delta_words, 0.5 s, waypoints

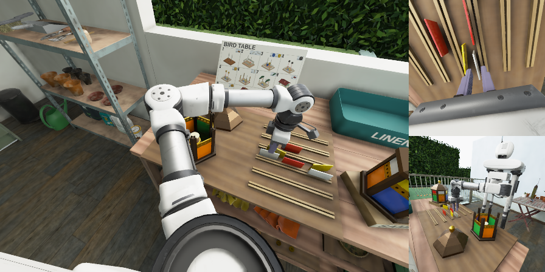R 259 495 376, 0 100 1, -39 1 -92, 20. Base. Camera 577, 0 75 66, 100 0 0

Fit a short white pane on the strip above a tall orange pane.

R down 29 B500500500
